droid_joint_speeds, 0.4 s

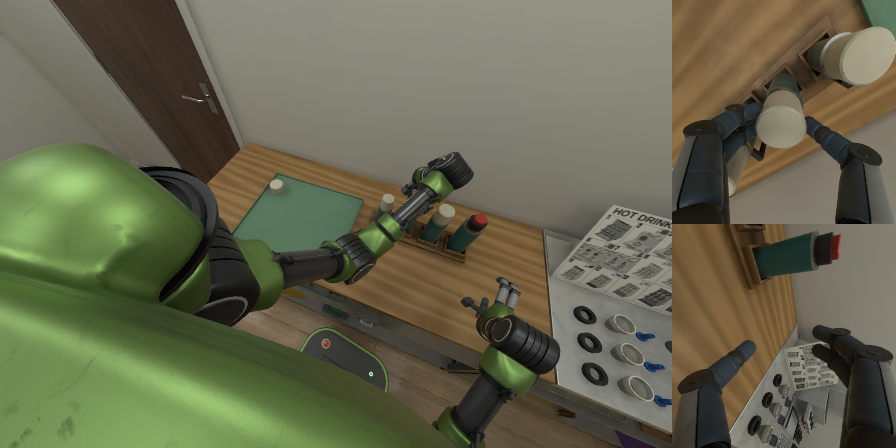R joints 6 -20 142 0 -100 0, 460 -258 192, 89 -8 -46, 45 -5 89, 62, tips 0 -40 146, 12 39 147, -12 39 147. L joints -24 36 81 -38 -101 -117, 649 40 184, 1 -3 -100, 61 79 -2, 39, tips 0 27 143, 12 -30 145, -12 -29 146. Torso joints 629. Base. Head 31 58. Camera 88 34 821, 46 27 -84, 51 -86 0

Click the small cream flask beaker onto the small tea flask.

[0.00, -0.01, 0.01, 0.00, 0.00, 0.00, 0.50, 0.000, 0.000, 0.000, 0.000, 0.000, 0.000, 0.000, 0.000, 0.000, 0.00, 0.03, 0.09, -0.01, -0.10, -0.07, 0.80, 0.000, 0.000, 0.000, 0.000, 0.000, 0.000, 0.000, 0.000, 0.000, 0.000, 0.000, 0.000, 0.000, 0.00, 0.00]
